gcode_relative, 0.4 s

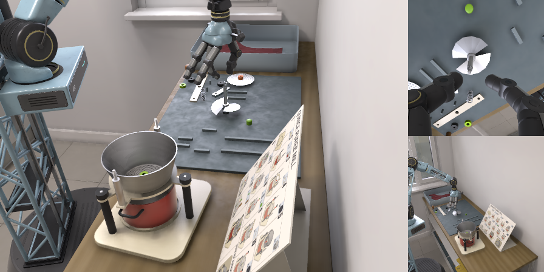R 663 -8 182, 0 0 -100, -86 -50 1, 33, tips 0 -32 176, 30 125 157, 0 24 178, -30 125 157. Base. Camera 494 -1171 711, 6 83 -56, 99 -12 -7

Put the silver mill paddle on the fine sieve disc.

G91 G1 X3.0 Y5.1 Z-10.3 A-0.1 B0.2 C0.2 S24.3
M100 (thumb) 0.0 -1.1 -0.9
M100 (index) 0.0 -0.3 1.2
M100 (middle) 0.0 -5.2 -1.9
M100 (ring) 0.0 -0.3 1.1
